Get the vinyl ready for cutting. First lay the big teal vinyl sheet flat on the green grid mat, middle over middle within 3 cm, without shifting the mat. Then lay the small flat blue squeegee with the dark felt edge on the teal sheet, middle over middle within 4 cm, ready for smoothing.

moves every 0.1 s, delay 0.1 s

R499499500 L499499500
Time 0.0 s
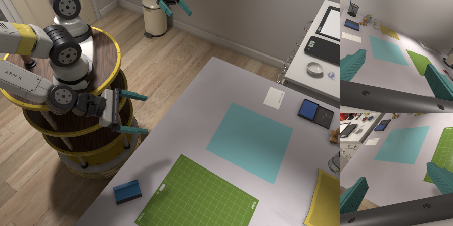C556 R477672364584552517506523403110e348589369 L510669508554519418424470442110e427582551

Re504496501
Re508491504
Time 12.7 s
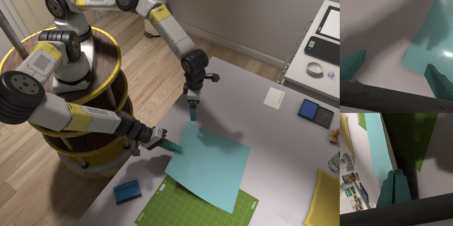C556 R507725350580558486442581505002e399618339 L525716403508600498483499401110e461625467

R484507449502510499500e478513495 L499499501
R485507451502510499500
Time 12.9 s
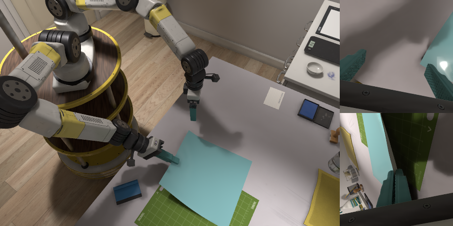C556 R505726341580558483443582509001e396619338 L525716403508600498483499401110e461625467

R486508456502508499500
R487509461501506499500
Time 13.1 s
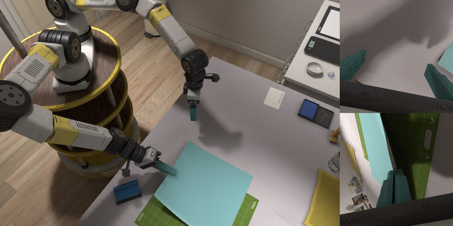C556 R501729328579557477445582515001e389624336 L525716403508600498483499401110e461625467

R488509466
R489509469
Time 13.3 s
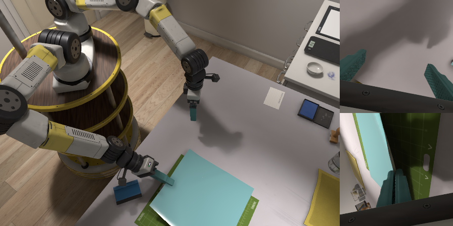C556 R500731322578557476445582517001e388625336 L525716403508600498483499401110e461625467

R491508475
R494505483
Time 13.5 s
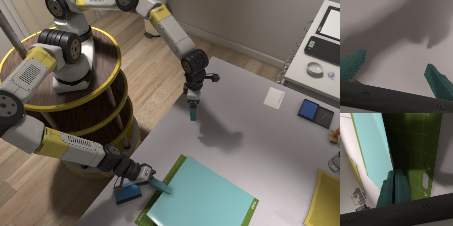C556 R498733315578557475445582517001e384629335 L525716403508600498483499401110e461625467

R496502492
R498500498
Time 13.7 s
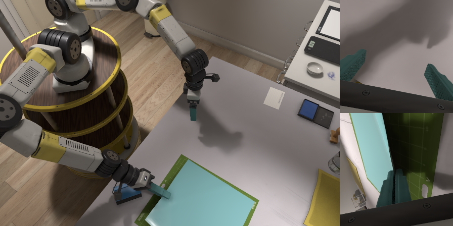C556 R497734312578557476445582517001e382632335 L525716403508600498483499401110e461625467

hold
hold
hold
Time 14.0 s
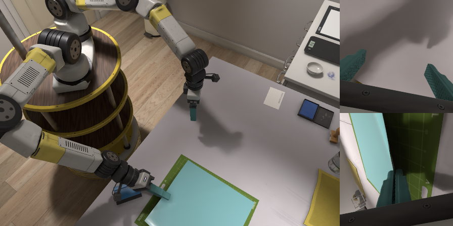C556 R497734312578557475445582517001e381633335 L525716403508600498483499401110e461625467

R499499501500500500514
hold
hold
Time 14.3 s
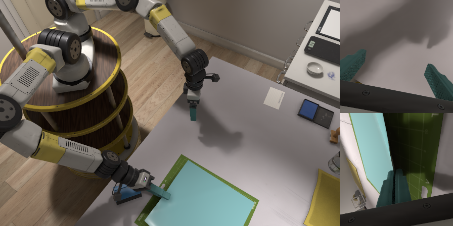C556 R497734312578557476445582517005e382632335 L525716403508600498483499401110e461625467

hold
hold
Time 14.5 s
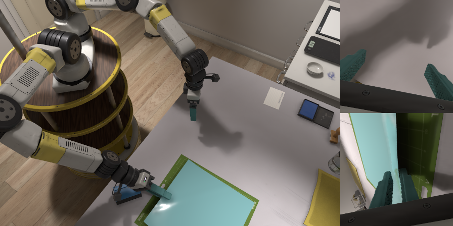C556 R497734312578557475445582517016e382632335 L525716403508600498483499401110e461625467

hold
R497498501
R491498503
